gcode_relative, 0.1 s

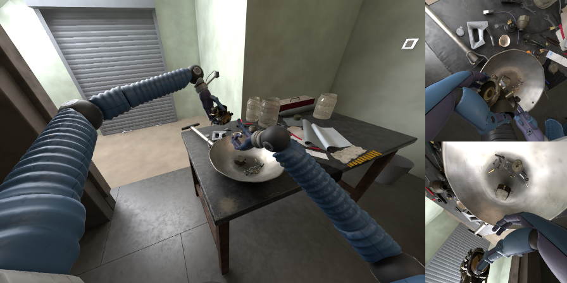R 724 203 221, 66 74 14, -2 21 -98, 78, tips 15 -5 142, 24 88 142, 6 88 142, -9 32 70. L 761 287 278, -38 -84 -39, -32 -28 90, 76, tips 12 -11 142, 22 -102 142, 9 -102 141, -11 -98 137. Camera 146 43 539, 75 38 -54, 42 -91 -6

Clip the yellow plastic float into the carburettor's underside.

T1 G91 G1 X1.6 Y-0.8 Z-4.6 A-1.6 B3.4 C-1.5 S78.1
T2 G91 G1 X0.6 Y0.9 Z0.4 A-1.7 B-2.5 C-0.8 S60.8
T2 M100 (ring) 0.0 -4.0 0.0
